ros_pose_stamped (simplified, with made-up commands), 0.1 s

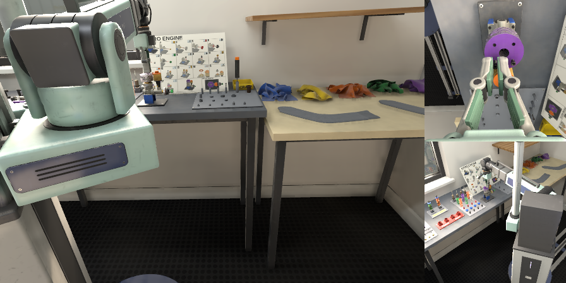R 290 511 1002, 0 0 -100, 48 88 0, 5. Base. Camera 68 -543 1161, 39 81 -44, 89 -45 -5
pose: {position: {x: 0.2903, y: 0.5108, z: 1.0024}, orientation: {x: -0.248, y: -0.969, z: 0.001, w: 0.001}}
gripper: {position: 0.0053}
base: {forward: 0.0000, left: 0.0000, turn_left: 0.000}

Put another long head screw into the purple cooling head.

pose: {position: {x: 0.2903, y: 0.5109, z: 0.9955}, orientation: {x: -0.248, y: -0.969, z: 0.000, w: 0.001}}
gripper: {position: 0.0000}
